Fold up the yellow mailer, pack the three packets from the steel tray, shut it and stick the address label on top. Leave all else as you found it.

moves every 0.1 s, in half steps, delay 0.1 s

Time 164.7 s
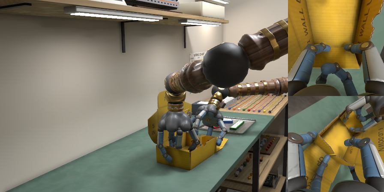C509 R558604578453563438419498559149t500412678i550500679m500580679r463494679e695547616 L527605534499600499599501515051t500548678i541502681m494478680r526502611e549512434

L501488497502500499500i501497499m505501499r499499504
Li498496499m509497500r500498500
Li495497499m509495500r501498498
Li492498499m509495500
Li492501499m509497499
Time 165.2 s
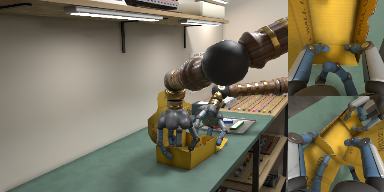C509 R558604578453563439419498559148t500412678i550500679m500580679r463494679e695547616 L527604533500600500599500515054t500548678i541499680m500475680r525500615e548511433

Li492503499m506502498r500500499
Li495504500m503507498
hold
hold
Li500497498m496503499
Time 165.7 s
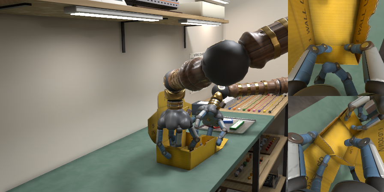C509 R558604578453563439419498559148t500412678i550500679m500580679r463494679e695547616 L527604533500600500599501515054t500548678i535503680m504475679r526500614e548511433

Lt500494504i494496501m493505499
Lm491508498
Lt500494503i495498501m493509497
Lt500493502m498508497
Lt500493502m505504498
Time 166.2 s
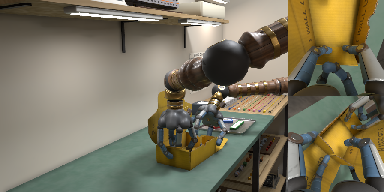C509 R558604578453563438419498559148t500412678i550500679m500580679r463494679e695547616 L527604533500600500599500515042t500542682i531500682m493481678r526500614e548511434

Lt500493502m509501499
Lt500492501m509496499
hold
hold
hold
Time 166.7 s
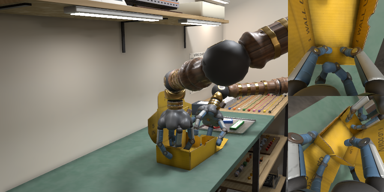C509 R558604578453563439419498559148t500412678i550500679m500580679r463494679e695547616 L527604533500600500599500515034t500531684i531500681m499477678r526500614e548511433

L500506500t500485496m501502501
L501514502496500501500i497499500m501506500
L503520501495500504500t500485496i497498500
L503518501494502507500t500484494m502505500
L504514500t500483493m503504500r500499503
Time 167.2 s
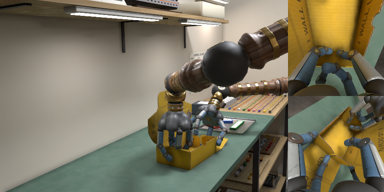C509 R558604578453563439419497559148t500413678i550500679m499580679r463494679e695547616 L527606533497600496599504515015t500513680i527498681m499479679r527500610e549512436

L503510501498500501500t500484491m504502499r499499507
hold
hold
Lt500504500m502501498r498501504
Lt500504501i494502500m503501498r497502507
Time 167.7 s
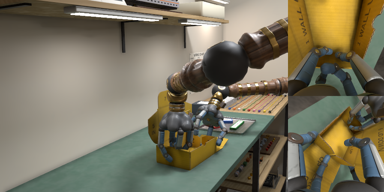C509 R558604578453563439419497559148t500413678i550500679m499581679r463494679e695547616 L527607534497600496599504515013t500509678i527498681m499477680r527499610e549512437

Lt500504502m504500498r496503509
Lt500500502i494502500m506501498r496502511
Lt500497501i494501500m506502499
Lt500493499i494500500m506504500r496500511
Lt500491497i494500499m505505500r496499511
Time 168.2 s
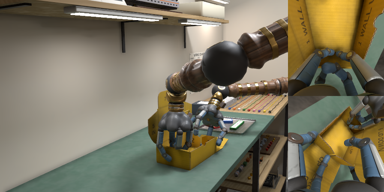C509 R558604578453563439419497559148t500413678i550500679m500580679r463494679e695547616 L527607534497600495599504515016t500512681i519500682m500476679r527501611e549512437

Lt500490494i492500498m505506500r496498511
hold
hold
Lt500501498i496500498m500501498r499500501
L500510496t500503499m500499499r498501502
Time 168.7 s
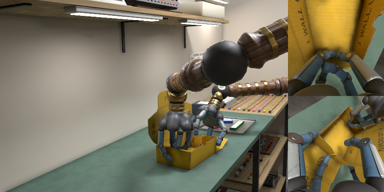C509 R558604578453563439419497559148t500413678i550500679m500580679r463494679e695547616 L527607534496600495599505515015t500510679i513499681m500476681r527500612e549512437

Lt500505500
Lt500501499m501501498r498501506
L503510497t500496497i495500497m502503497r498500509
L503516497t500495499i492500496m502505497r497500510
L503522497498500501500
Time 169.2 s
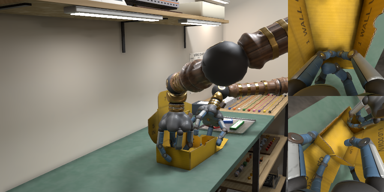C509 R558604578453563439419497559148t500413678i550500679m499580679r463494679e695547616 L527607534496600496599504515017t500512678i512500680m500475679r527500610e549512437

L501528497496500501500t500498501i497500499m500503500r499500505
L501534497496500501500t500497500i495501498m500505500r498499508
Rt500497497m501503500r496500502 L501536497t500496499i493501496m501506500r497499509
Rt500495496m502504500 L501534497t500491495i492502495m502506499r497499511
Rt500493496m503505500 L500538496t500493495i495501497m504507498r497500511
